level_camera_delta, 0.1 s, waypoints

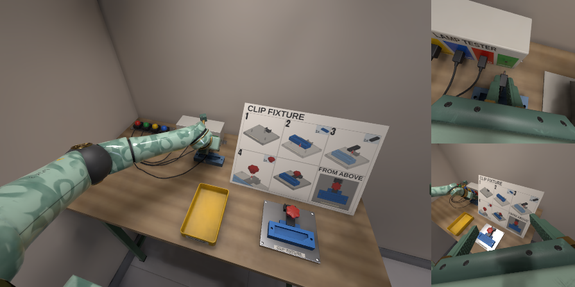R 382 220 163, -27 54 80, 92 -9 37, 110. L -22 530 550, 17 79 59, 96 0 -28, 15. Base. Head 16 43. Camera 579, 0 68 73, 100 0 0

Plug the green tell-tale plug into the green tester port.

R500500500 L505502519500500500485 B500500500 E498500
